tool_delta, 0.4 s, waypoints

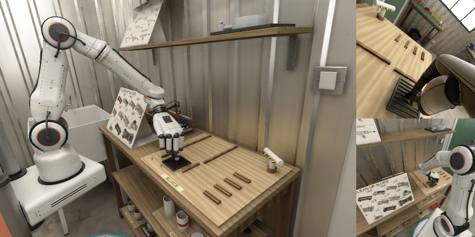R -44 434 760, -2 99 -10, 50 -8 -87, 0, tips 21 57 176, 23 76 178, 9 62 95, -14 58 85, -30 58 77. Base. Camera 483, -2 33 94, 100 7 0

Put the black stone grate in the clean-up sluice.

R500501481t502518494i503481492m500501494r499502496l500502496 B500500500
